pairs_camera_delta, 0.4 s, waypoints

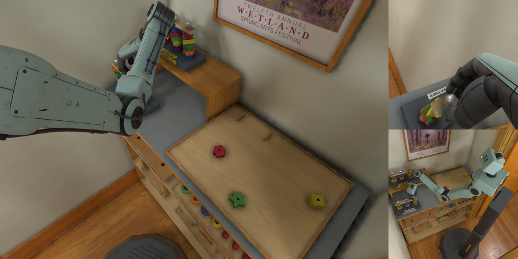R -231 -210 833, -3 64 77, -97 -21 14, 28, tips 20 33 148, 31 79 150, 8 80 149, -13 48 79. Base. Camera 678, 0 -64 -76

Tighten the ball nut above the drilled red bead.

position x=+0 y=+0 z=-1 rotation rx=-0.1 ry=+1.7 rz=+2.0 grip=-6 thumb thumb_x=+0 thumb_y=+4 thumb_z=+0 index index_x=+0 index_y=-5 index_z=+0 middle middle_x=+0 middle_y=-4 middle_z=+0 ring ring_x=+0 ring_y=+0 ring_z=-1 | base forward=+0 left=+0 turn_left=+0.0
